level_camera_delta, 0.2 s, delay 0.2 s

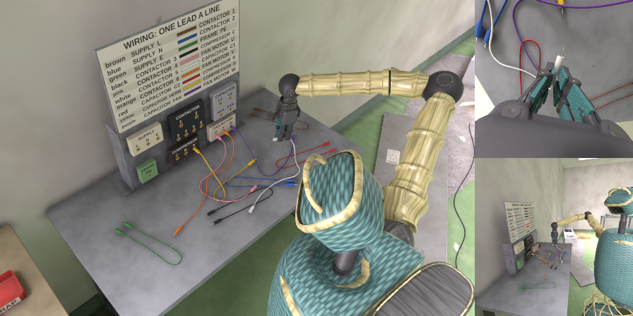R 175 1101 1194, -4 100 -2, -29 0 96, 10. Base. Camera 1193, 0 72 70, 100 0 0

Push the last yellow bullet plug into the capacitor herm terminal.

R510563530501508500490 B500500500
